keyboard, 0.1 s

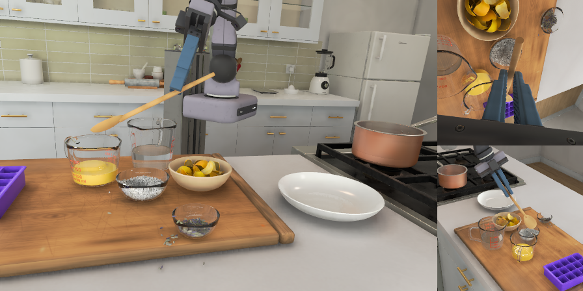R -81 72 677, -23 85 -47, 12 -45 -88, 10. Camera 303, 2 27 96, 100 -6 0

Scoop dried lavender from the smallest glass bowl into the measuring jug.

> d3 f3 s1 i2 q3 j2 x10
